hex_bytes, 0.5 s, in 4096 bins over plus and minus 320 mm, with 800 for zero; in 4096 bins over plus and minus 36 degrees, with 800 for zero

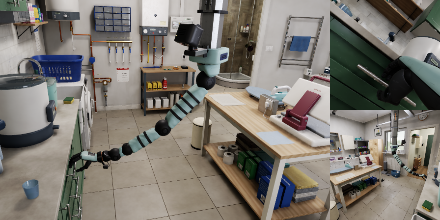R -487 835 1170, -73 66 -19, -64 -75 -16, 34, tips 15 22 124, 23 71 125, 5 72 126, -13 71 122, -33 73 110. Base. Camera 872, 1 37 93, 100 -4 0

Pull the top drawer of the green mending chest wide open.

800800800800800800C6880082D8057F97D38008007C98018037D480080A7D5800800800800
